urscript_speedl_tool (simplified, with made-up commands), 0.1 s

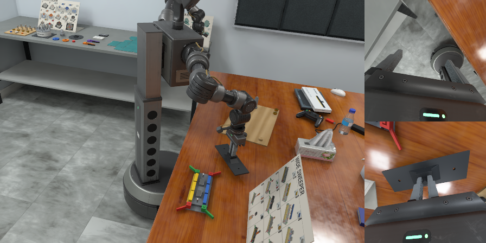R 311 892 1182, 0 100 1, -32 0 95, 13. L 160 783 2278, 0 100 0, 37 0 -93, 110. Base. Camera 975, 4 53 85, 100 -7 0

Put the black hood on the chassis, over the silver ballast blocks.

right: speedl(in_tool([0.165, -0.165, -0.018, 0.09, 0.01, 0.52]), a=5)
right: rq_move(255)
left: speedl(in_tool([0.000, 0.000, 0.000, 0.00, 0.00, 0.00]), a=5)
left: rq_move(0)
set_base([0.000, 0.000, 0.00])
